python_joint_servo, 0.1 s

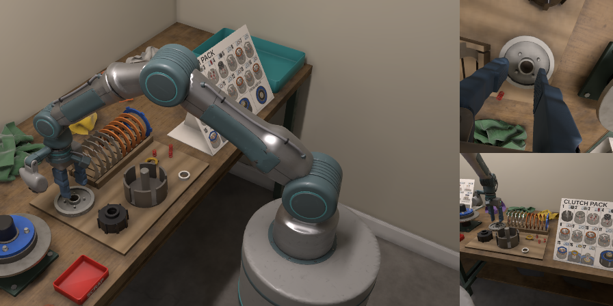R joints -29 51 77 2 51 13, 606 335 73, -1 3 -100, -25 97 3, 45. Torso joints 175. Base. Camera -407 745 1108, 52 -55 -65, -69 -72 5
arm.servo_j([-0.514, 0.894, 1.344, 0.043, 0.892, 0.231])
arm.gripper.move(0.045)
torso.move(0.175)
base.move(0.000, 0.000, 0.000)

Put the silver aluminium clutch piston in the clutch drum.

arm.servo_j([-0.513, 0.886, 1.342, 0.043, 0.901, 0.231])
torso.move(0.166)
